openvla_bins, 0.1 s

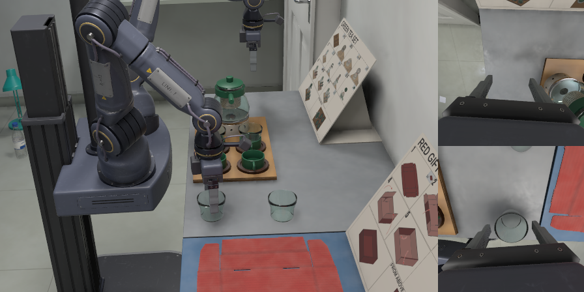R -19 126 1481, 3 88 47, 15 47 -87, 90. L 116 -281 2023, 3 88 47, -3 47 -88, 80. Base. Camera 871, -3 -88 -48

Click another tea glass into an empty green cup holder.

128 129 128 128 128 128 210 128 128 128 128 128 128 187 128 128 128
